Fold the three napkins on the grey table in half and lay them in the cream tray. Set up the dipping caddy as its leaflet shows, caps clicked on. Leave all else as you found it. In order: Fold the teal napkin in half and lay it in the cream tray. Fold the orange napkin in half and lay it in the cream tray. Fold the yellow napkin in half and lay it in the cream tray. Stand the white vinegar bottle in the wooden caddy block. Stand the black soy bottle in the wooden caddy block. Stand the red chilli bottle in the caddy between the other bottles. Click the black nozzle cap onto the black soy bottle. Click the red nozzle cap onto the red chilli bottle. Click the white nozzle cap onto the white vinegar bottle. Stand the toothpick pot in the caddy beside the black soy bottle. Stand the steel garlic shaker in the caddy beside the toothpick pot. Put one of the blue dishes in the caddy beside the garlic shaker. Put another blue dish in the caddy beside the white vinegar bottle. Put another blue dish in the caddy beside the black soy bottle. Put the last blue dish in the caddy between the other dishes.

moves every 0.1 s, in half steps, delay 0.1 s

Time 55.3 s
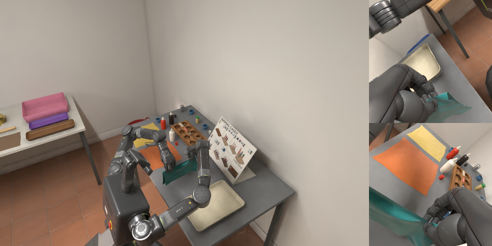C536 R504781533499600501452499587000t515543622i521558625m504557625r488553622l472554609e514759440 L464781511501600498451502587000t516455622i521442625m504442624r488446622l473444609e396759578

hold
L499498496
R507496494 L507496492
R516496490 L514496489
R529496483 L527496484
R538496477 L536496480
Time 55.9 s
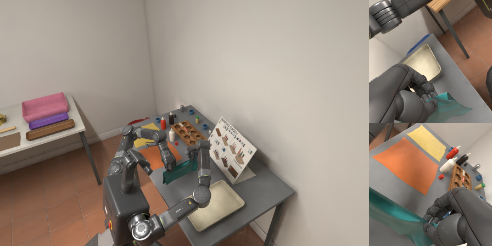C536 R506781533499600501452499587000t515543622i521558625m504557625r488553622l472554609e515759440 L466781510501600498451502587000t516455622i521442625m504442624r488446622l473444609e398759578

R545494474 L545496474
R552494468 L550496468
R554496466m501496499 L553496464
R553498464 L553498462
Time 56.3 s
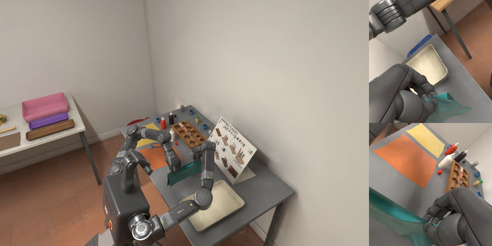C536 R515780527499600501452498587000t515543622i521558625m504557625r488553622l472554609e517760435 L475781505501600498451502587000t516455622i521442625m504442624r488446622l473444609e410757575

R551498462 L551498460e559486479
R551496460m500496498 L550498458e560484475
R550498456r500499500 L548498457e559486473
R547500455 L547500455e558492473
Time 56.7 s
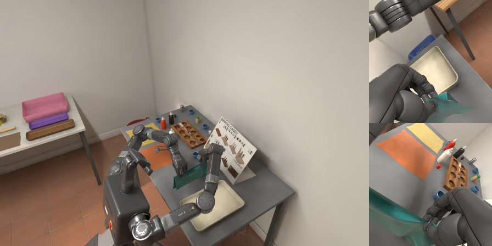C536 R525780520499600501452498587000t515543622i521558625m504557625r488553622l472554609e519760430 L485781498500600499451502587000t516455622i521442625m504442624r488446622l473444609e421754570

R545504455 L545502455e553490472
R543506456 L543506454
R541510454e512506469 L541510452
R539514453 L539514453500502500500
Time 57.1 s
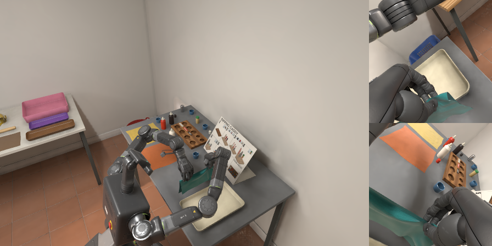C536 R534781512499600502452498588000t515543622i521558625m504557625r488552622l472554609e522762424 L494782490501600499451501587000t516455622i521442625m504442624r488446622l473444609e431752565

R533524456 L533524454
R528536459 L526536459
R519546467 L519546467
R515550474 L514550472
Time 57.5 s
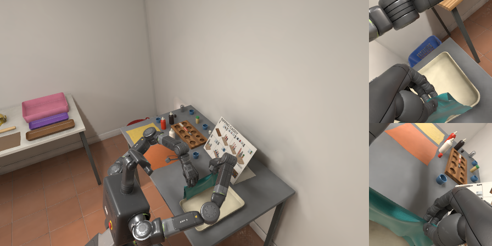C536 R540787504499600502452498588000t515543622i521558625m504557625r488552622l472554609e524766417 L500787482500600499452501588000t516455622i521442625m504442624r488446622l473444609e439754560

R510542479 L511542475e518514490
R510528479 L509532477
R509520477 L509520477
R511516477 L509518476
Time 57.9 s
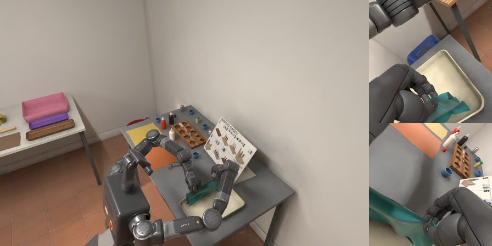C536 R542794500499600501452498587000t515543622i521558625m504557625r488552622l472554609e525770414 L502794478500600499452501588000t516455622i521442625m504442624r488446622l473444609e441756559

R511516477 L511516475
R513514477 L511516475
R513514475 L513516475
R511512475e502504483 L511514475
